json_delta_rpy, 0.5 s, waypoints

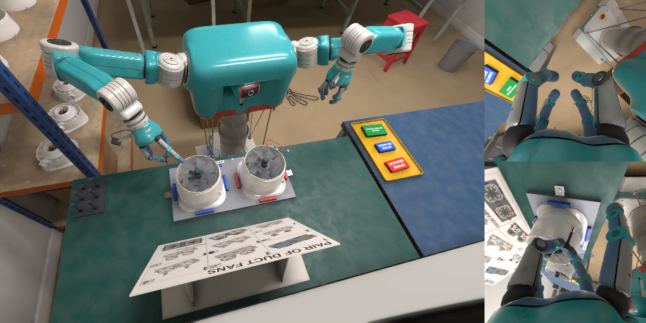R 402 -341 145, 34 32 -89, -69 73 0, 6, tips 0 -10 123, 77 0 122, 0 10 123, -80 0 121. L 302 265 180, 1 -1 -100, -6 -100 1, 31, tips 0 22 123, 22 0 123, 0 -22 123, -22 0 123. Base. Camera 846 -262 764, -50 20 -84, 28 96 6

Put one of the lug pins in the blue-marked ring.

{"right": {"position": {"x": 6.8, "y": 32.9, "z": -10.7}, "rotation": {"roll": 0.2, "pitch": -0.1, "yaw": 0.0}, "grip": 0.00, "thumb": {"thumb_x": 0.0, "thumb_y": 9.7, "thumb_z": -5.7}, "index": {"index_x": -0.1, "index_y": 0.0, "index_z": 0.1}, "middle": {"middle_x": 0.0, "middle_y": -15.1, "middle_z": -8.3}, "ring": {"ring_x": -4.1, "ring_y": 0.0, "ring_z": -2.8}}, "left": {"position": {"x": -0.1, "y": 0.0, "z": 0.0}, "thumb": {"thumb_x": 0.0, "thumb_y": -0.1, "thumb_z": -0.3}, "index": {"index_x": 0.3, "index_y": 0.0, "index_z": 0.1}, "middle": {"middle_x": 0.0, "middle_y": -0.3, "middle_z": 0.1}, "ring": {"ring_x": 0.3, "ring_y": 0.0, "ring_z": -0.2}}}
